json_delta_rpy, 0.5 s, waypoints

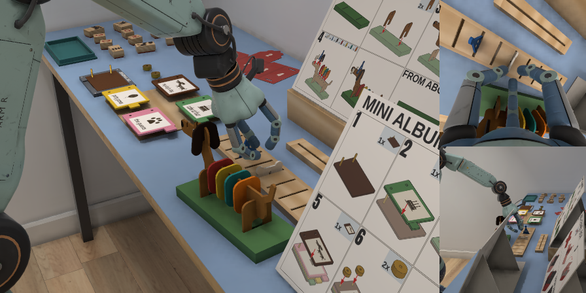R 494 73 879, 38 -5 -92, -12 -99 1, 19, tips 0 -18 147, 15 9 146, -15 9 147. Base. Camera -113 -779 1429, 46 75 -46, 84 -55 -5

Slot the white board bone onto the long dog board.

{"arm": {"position": {"x": -1.1, "y": -1.1, "z": -36.6}, "grip": 0.16, "thumb": {"thumb_x": 0.0, "thumb_y": -1.0, "thumb_z": 0.0}, "index": {"index_x": 1.0, "index_y": 1.0, "index_z": 0.0}, "middle": {"middle_x": -2.0, "middle_y": 1.0, "middle_z": 0.0}}}
